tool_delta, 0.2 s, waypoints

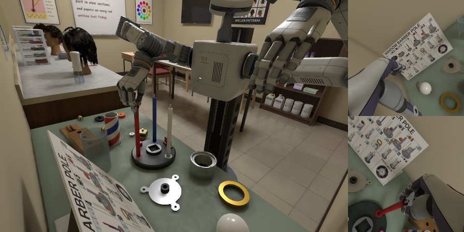R -118 249 556, 1 100 -2, -52 -1 -86, 0, tips 8 37 125, 23 57 126, 7 45 69, -10 42 61, -22 41 56. L 207 87 367, 0 100 0, 80 0 60, 96, tips 15 12 123, 21 -106 124, 4 -106 125, -13 -107 122, -28 -104 102. Base. Camera 470, 2 44 90, 100 -5 0

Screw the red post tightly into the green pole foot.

R500500500500500500500t514516494i497485493m500500499r500500499l501500499 L500500500
